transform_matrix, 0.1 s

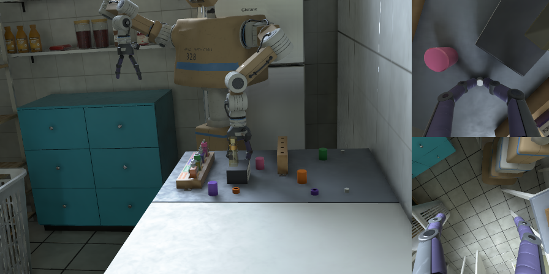R 308 -269 307, 0 0 -100, 0 100 0, 126, tips 0 -74 146, 0 74 147. L 388 380 16, 0 0 -100, 89 -45 0, 9, tips 0 13 146, 0 -13 146. Base. Camera 1704 1317 581, -74 -61 -27, -62 78 -7
right matrix: -1.000 0.002 -0.003 0.308 0.002 1.000 0.002 -0.269 0.003 0.002 -1.000 0.307; gripper: 0.126; thumb: 0.000 -0.074 0.146; index: 0.000 0.074 0.147
left matrix: 0.447 0.895 0.002 0.388 0.895 -0.447 0.003 0.380 0.003 0.001 -1.000 0.016; gripper: 0.009; thumb: 0.000 0.013 0.146; index: 0.000 -0.013 0.146
base: 0.000 0.000 0.000

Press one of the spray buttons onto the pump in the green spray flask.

right matrix: -1.000 0.002 -0.004 0.308 0.002 1.000 0.003 -0.268 0.004 0.003 -1.000 0.307
left matrix: 0.447 0.895 0.001 0.388 0.895 -0.447 0.003 0.380 0.003 0.000 -1.000 0.015; gripper: 0.000; thumb: 0.000 0.006 0.143; index: 0.000 -0.004 0.142
